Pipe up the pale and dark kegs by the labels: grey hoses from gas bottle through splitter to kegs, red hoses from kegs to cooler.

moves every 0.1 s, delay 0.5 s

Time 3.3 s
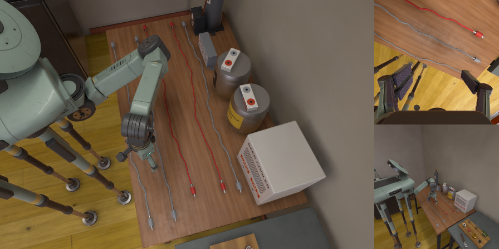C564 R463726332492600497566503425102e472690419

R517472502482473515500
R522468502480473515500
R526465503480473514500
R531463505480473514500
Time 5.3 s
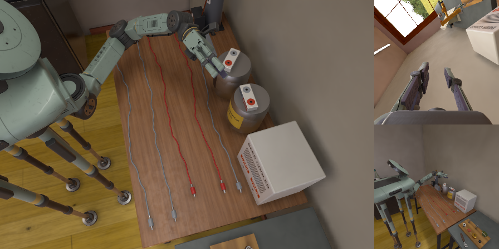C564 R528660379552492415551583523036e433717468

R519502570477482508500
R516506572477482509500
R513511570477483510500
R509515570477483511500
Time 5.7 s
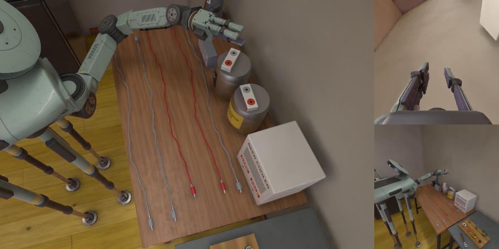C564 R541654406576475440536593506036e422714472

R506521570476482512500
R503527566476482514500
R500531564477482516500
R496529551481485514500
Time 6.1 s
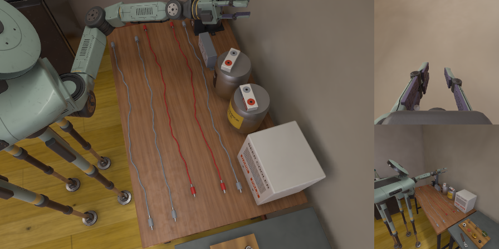C564 R549655436591470471526595482036e411704473

R493525538485488511500e494471483
R494524529487490510500e497487492
R494524527487490510500e499495497
R491527528486489512500e498497498
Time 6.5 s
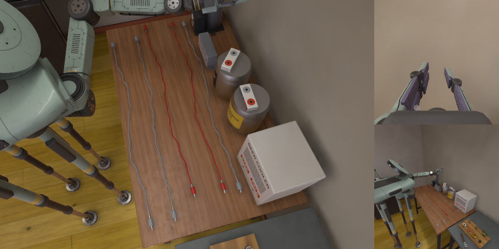C564 R551664465598482503517588455036e402686468

R487531530485488513500e498498499
R484535530483487513500e499499499
R478544532480484515500e499509505
R472552532476482518500e501524514
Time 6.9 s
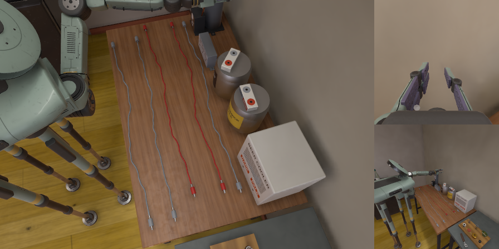C564 R549674482598501522513578439036e399674462

R466557528474481520500e503536520
R462558522474481520500e506543521
R458556514475481520500e505533514
R455554508474481520500e504515506
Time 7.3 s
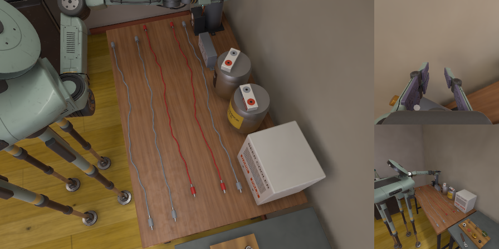C564 R544686493591521535512567427036e398674462

R453548502474480519500
R453543500475479518500
R459537502477478515500
R465532508479475512500
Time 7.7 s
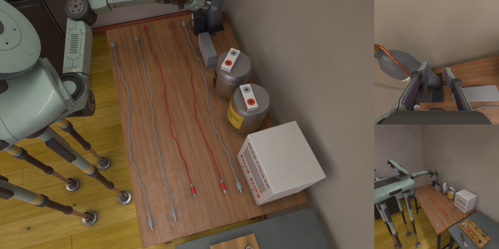C564 R528711506567562542520539410036e398687469

R474527517482471507500e510506501
R481524525485468503500e512507501
R487522529488466500500e513510502
R490522531489464499500e517513503
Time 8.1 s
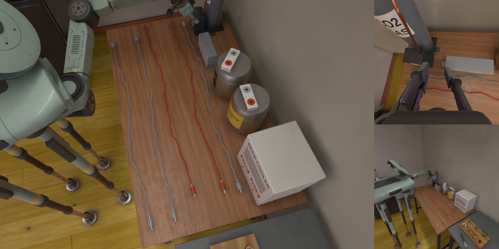C564 R508731507536589529540513409036e399692471

R492522531490464499500e519513502
R495520529491465499500e522513500
R497519529493465498500e523513500
R498516528494467498500e524512498
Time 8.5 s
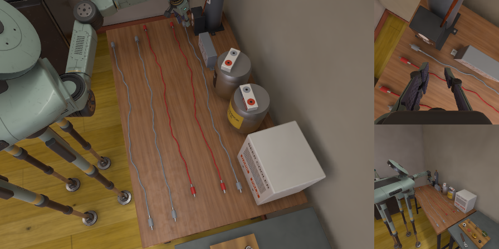C564 R499741513520596517569499428036e403695472

R499513523496473499500
R499509517498480499500
R500507513499484499500
R500505511499488499500
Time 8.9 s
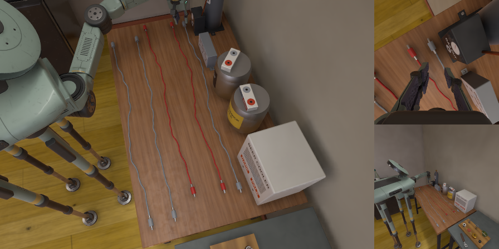C564 R495750526514599510596489473036e411701472

R501502506500493499500
hold
hold
hold
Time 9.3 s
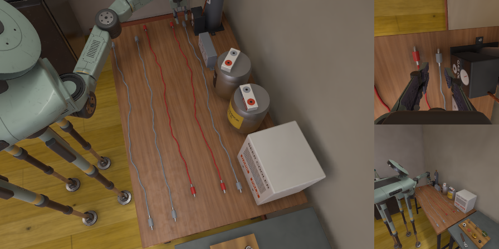C564 R495756535512599508598487513036e420705471

hold
R500501500500500500492
R500502500
R501503500
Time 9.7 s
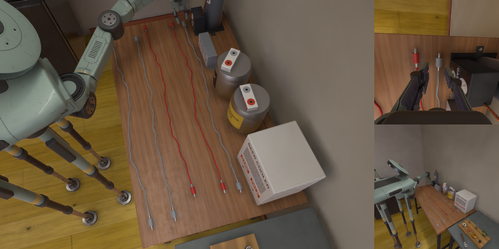C564 R495757538512599509596486525036e423707471

R502504500
R502505500
R502505500
R502505500500501500500
R502505500
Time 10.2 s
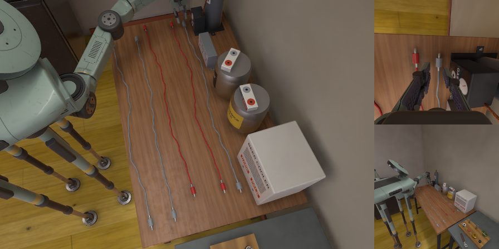C564 R495758538512599509596486525028e422707471

R502505500
R503505500
R503505500
R502505500
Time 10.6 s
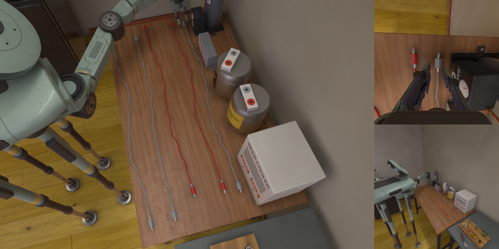C564 R496759538512599509596486525028e423708471

R502505500
R502505500
R502506500
R501506500
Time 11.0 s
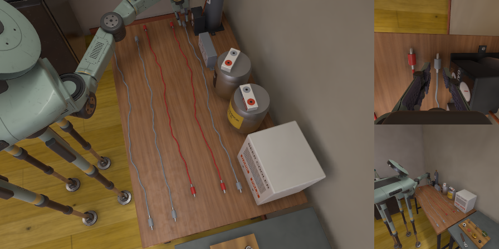C564 R497762538512599509596486524028e424709470

R501505500500501500500
R501505500
R501505500500500500500
R501506501
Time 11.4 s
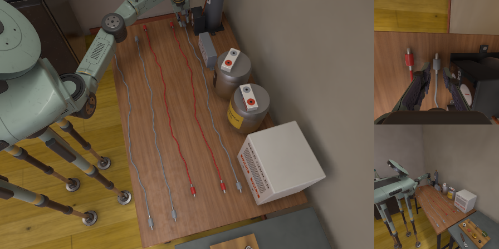C564 R498764538512599509596486524028e425710470

R501505501
R500505500
R500505500
R500505500
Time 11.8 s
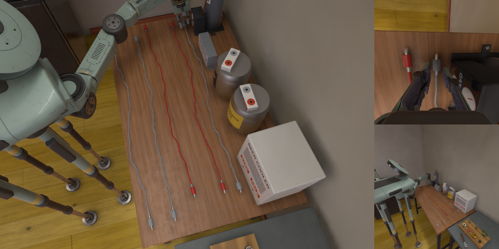C564 R498766538512599508596486523028e426712470

R501504500
R501503500
R501503500
R500503500
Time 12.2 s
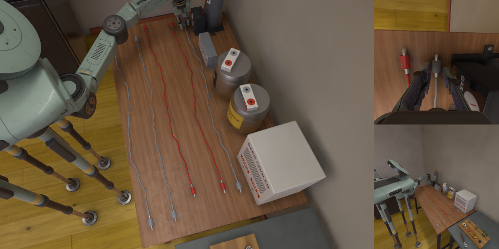C564 R498769538512599508596486524028e426713470

R500500500
hold
hold
hold
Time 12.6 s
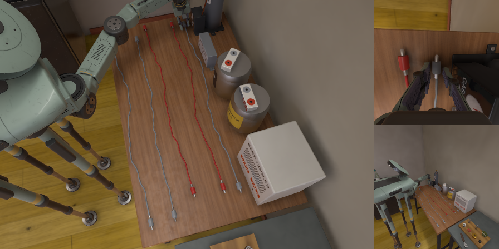C564 R499770538512599508596486524028e426714470

hold
hold
hold
R500500499500500500482
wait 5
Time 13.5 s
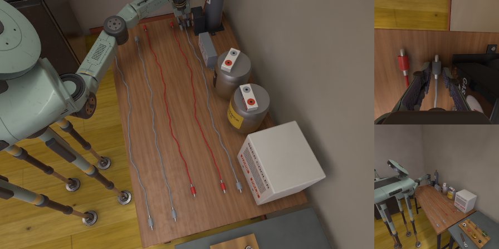C564 R499770538512599508596486524028e426714470

hold
hold
R500492500
R500483500500501500500
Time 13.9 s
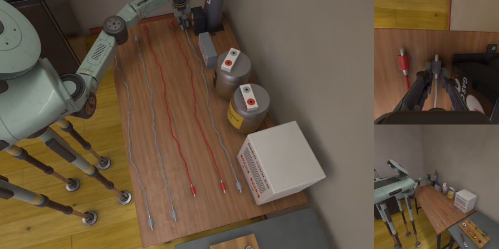C564 R499770538512599508596486524018e426714471

R500469498500504500500
R499460495500509501500
R499454490501520502500
R498454484502530503500
R496455477502536503500e489475499
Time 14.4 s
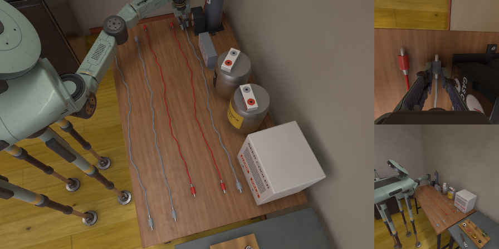C564 R499770538512599508596486524018e426714471

R495458472501538504500e486475497
R494461467501539504500e482477498
R495467461501539504500e478481499
R494478456501539504500e473486501
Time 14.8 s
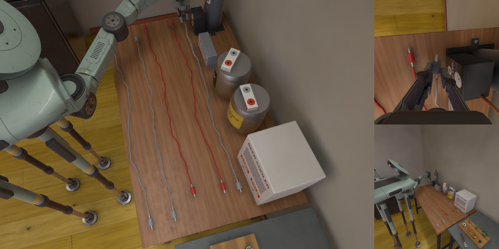C564 R498754536512599507599487509018e427707469

R494490452501539503500e472492504
R494505452501538503500e473499505
R495518452501537504500e477506506
R498532454500528503500e482513507
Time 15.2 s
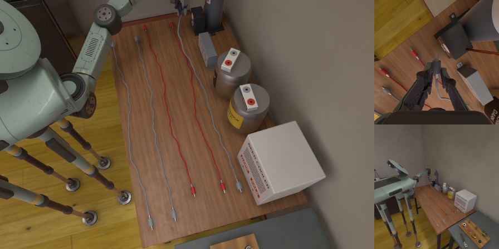C564 R497736525511599504590492457018e421697468

R502544456499518502500e486517507
R507554461499509501500
R512556467
R519549478
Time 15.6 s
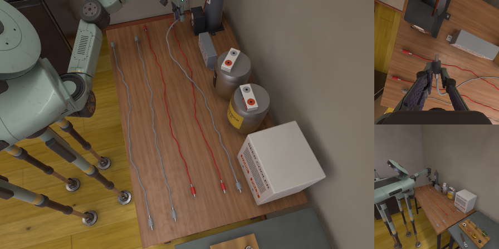C564 R494731506508600503553498415018e409692470

R524537490e520517501
R523522498e521510499
R518510502e517504498
R510503502
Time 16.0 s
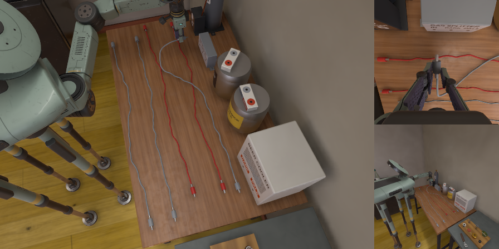C564 R494744490505600502526500403018e403699473

hold
hold
hold
hold
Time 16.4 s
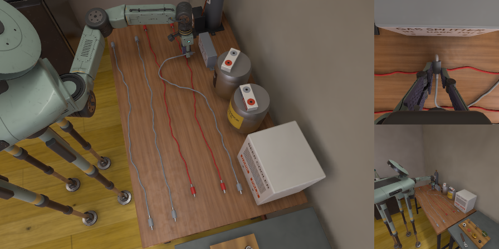C564 R502763482504600501525500403018e410707474

R505500501
R510500501
R513501501
R513500502
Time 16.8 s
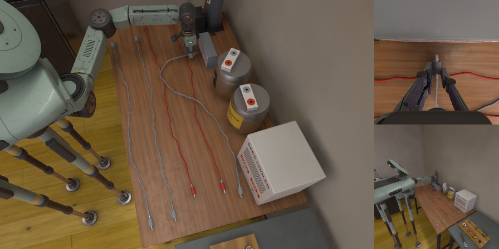C564 R506764483505600501525500403018e413707473

R512500502
R511500502
R509500502501500499500
R508499502501500498500
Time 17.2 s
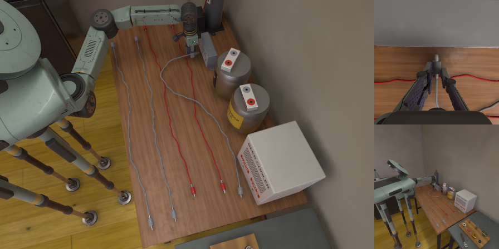C564 R508765483505600501525500403018e415707473

R509498502
R508498502500500497500
R510498502501500496500
R511497502
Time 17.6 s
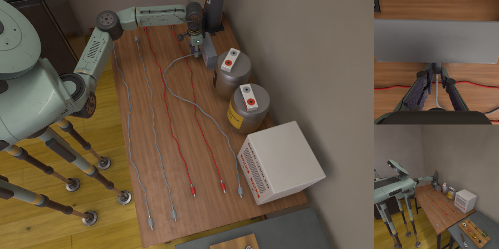C564 R513765484504600501525500403018e420708472

hold
hold
R505498501501500497500
R503499501500500498500
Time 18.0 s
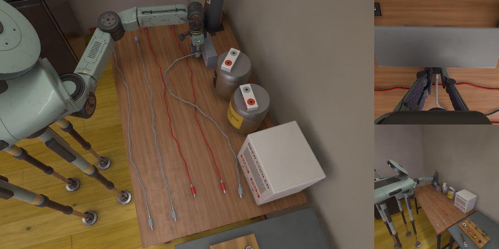C564 R514765484505600501525500403018e422709471

R501499500500500499500
R499500500500499500500
hold
R499500500500500500500
hold
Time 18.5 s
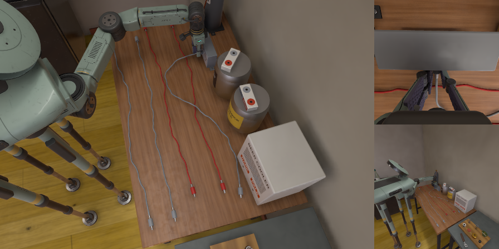C564 R515765484505600501525500403018e423709471

hold
R499500500500500501518
hold
hold
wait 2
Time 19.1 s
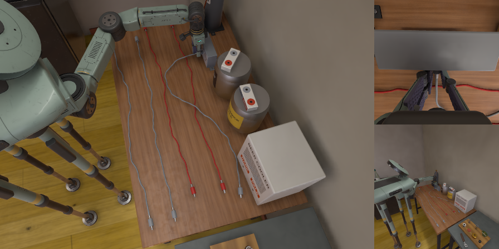C564 R515765484505600501525500403018e423709471

hold
hold
hold
R500495500
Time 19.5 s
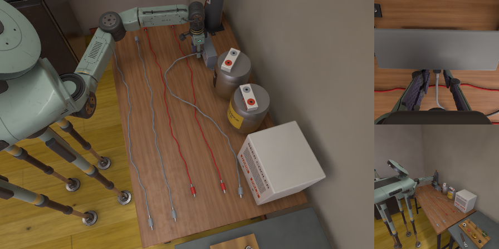C564 R515765485504600501525500403035e423709471

R500488500e499490498
R499479497
R498471494
R497469482500502499500
R497472465500505499500
R497478449501510499500e494484498
R499483439502515499500e497486497
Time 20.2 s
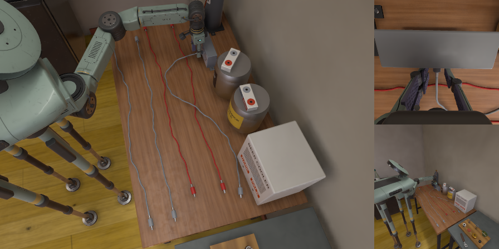C564 R515763484504600501525500403036e423707470

R500488434502519499500e503489496
R502491432501521499500e508493495
R504493430501523499500e515494493
R505495431502523499500e520494491
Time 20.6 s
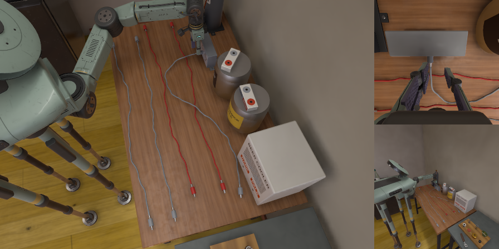C564 R514751477506600501522500402036e421701470

R507496430502523498500e524495489
R509497432502522498500e529496486
R510497432501523499500e534497482
R512498431502523499500e538497478
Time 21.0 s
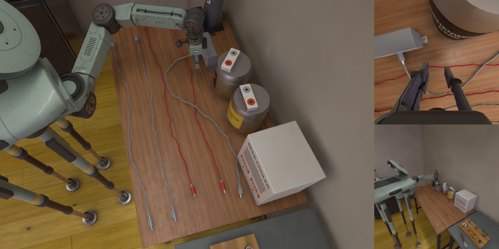C564 R514745450508600503497503400036e422696468

R513499432502522498500e538497475
R514499434502522498500e538498472
R516499434501522498500e539500468
R518500433501523498500e540500463
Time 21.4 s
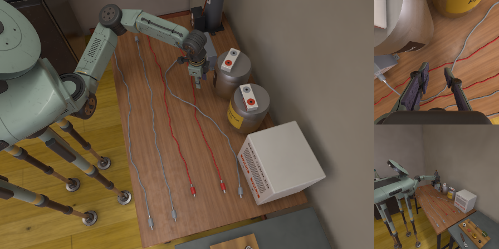C564 R516743421512599504465508407036e431694463

R519501434502522498500e538502461
R521502434502522497500e538503455
R523503434502523497500e535504452
R524504435502523498500e532506449
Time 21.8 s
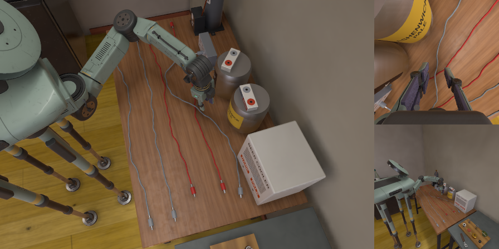C564 R521742392515599503436511424036e448692452

R525505437502522498500e529508447
R526507438502522497500e525510446
R528510439501520497500e522512443
R529514441501516498500e518515440
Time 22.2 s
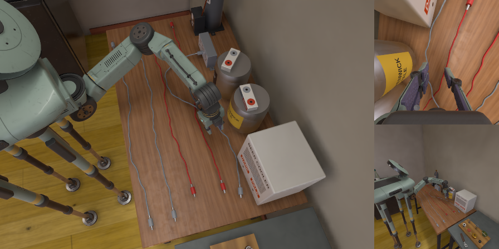C564 R528742367517599501418515445036e464693435

R527519451501511498500e512516447
R521525464500506498500e508517460
R514526479500503498500e505516477
R507523492e503512493
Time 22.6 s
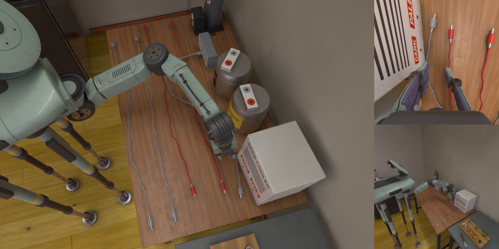C564 R540744336519598498404518480036e477696412

R502515500
R500508502
hold
hold
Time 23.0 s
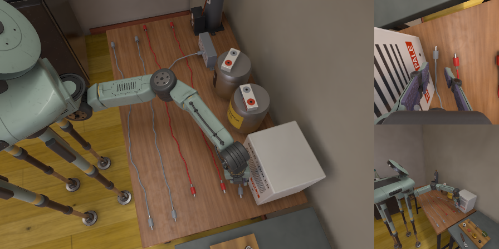C564 R550752315520598496402520498036e483702389

hold
hold
R501504501500500500490
R502509501
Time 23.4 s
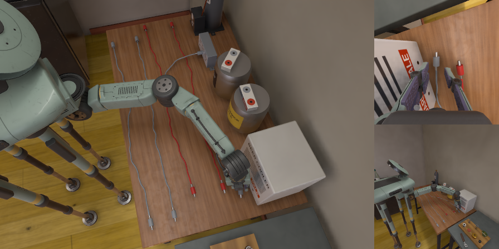C564 R551759313521598496402521499036e484706387

R504515502
R505519502
R504519501
R503516500
R502512500
R502508500
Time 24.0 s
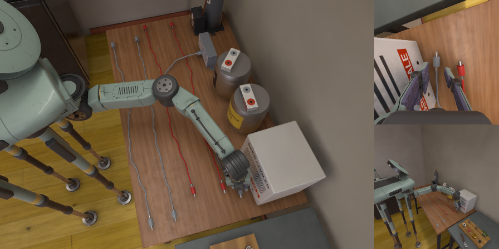C564 R552761313521598495402521499032e484707388

hold
hold
R500500500499500500484
hold
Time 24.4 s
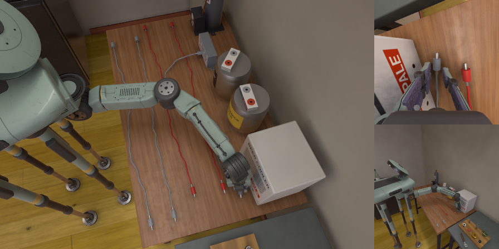C564 R553768313521598495402521499026e484711387

hold
hold
hold
hold
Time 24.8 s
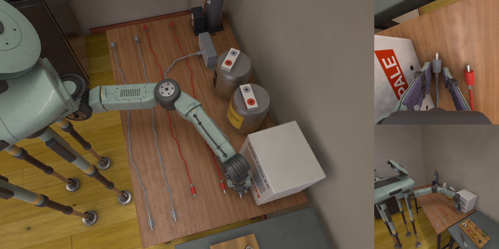C564 R554770314521598495402521499026e485712387

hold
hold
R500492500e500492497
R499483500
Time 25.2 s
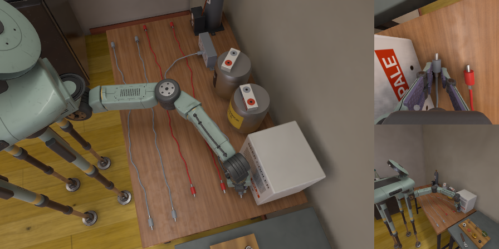C564 R554770314521598495402521499018e485713388

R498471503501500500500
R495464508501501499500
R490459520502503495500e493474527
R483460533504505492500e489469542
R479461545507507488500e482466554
